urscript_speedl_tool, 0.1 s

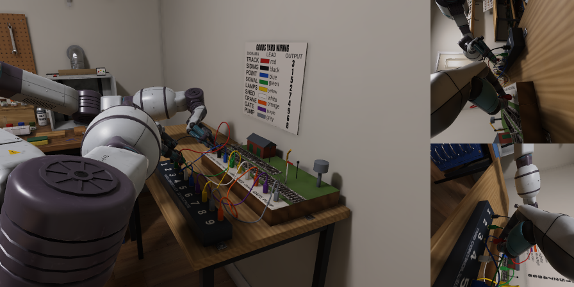R -113 345 852, 66 70 26, -27 -10 96, 0, tips 21 44 152, 24 70 155, 9 56 79. L -6 358 1014, 67 56 -48, 50 12 86, 0, tips 22 -43 153, 25 -69 155, 9 -56 78. Base. Camera 445, 0 33 94, 100 -1 0

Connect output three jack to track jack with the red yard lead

speedl(in_tool([0.000, 0.000, 0.000, 0.00, 0.00, 0.00]), a=5) # right
rq_move(255) # right
set_thumb([0.000, 0.000, 0.000]) # right
set_index([0.000, 0.000, 0.000]) # right
set_middle([0.000, 0.000, 0.000]) # right
speedl(in_tool([0.014, 0.008, 0.016, 0.00, 0.00, 0.00]), a=5) # left
rq_move(255) # left
set_thumb([0.000, 0.000, 0.000]) # left
set_index([0.000, 0.000, 0.000]) # left
set_middle([0.000, 0.000, 0.000]) # left
set_base([0.000, 0.000, 0.00])
